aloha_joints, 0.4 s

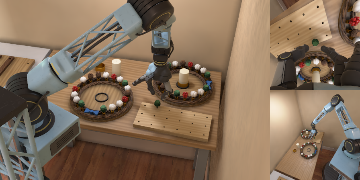R joints 40 54 38 105 -51 40 -55, 693 -132 116, 0 0 -100, 12 99 0, 39, tips 0 -32 176, 30 125 157, 0 30 178, -30 124 157. Torso joints 623. Base. Camera -499 -821 1271, 63 44 -64, 57 -82 1
[0.705, 0.942, 0.670, 1.839, -0.893, 0.699, -0.958, 0.26, 0.000, -0.032, 0.176, 0.030, 0.125, 0.157, 0.000, 0.030, 0.178, -0.030, 0.124, 0.157, 0.623, 0.000, 0.000, 0.000]

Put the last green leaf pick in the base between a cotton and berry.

[0.666, 0.998, 0.612, 1.823, -0.934, 0.643, -0.926, 0.26, 0.000, -0.032, 0.176, 0.030, 0.124, 0.157, 0.000, 0.030, 0.178, -0.030, 0.124, 0.157, 0.623, 0.000, 0.000, 0.000]
